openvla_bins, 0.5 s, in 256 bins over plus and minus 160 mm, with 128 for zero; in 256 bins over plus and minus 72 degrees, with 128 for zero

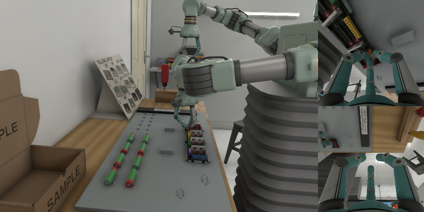R 143 -242 1185, -3 96 27, 58 -21 79, 28, tips 0 -22 147, 20 11 147, -19 11 147. L 120 79 981, 10 96 25, -99 7 12, 5, tips 0 14 146, 6 -6 143, -6 -6 143. Base. Camera 376, 3 -96 -27

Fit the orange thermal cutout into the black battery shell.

128 128 127 128 128 128 50 128 128 128 128 128 128 128 128 128 132 131 129 134 124 144 0 128 128 128 128 128 128 128 128 128 128 128 128
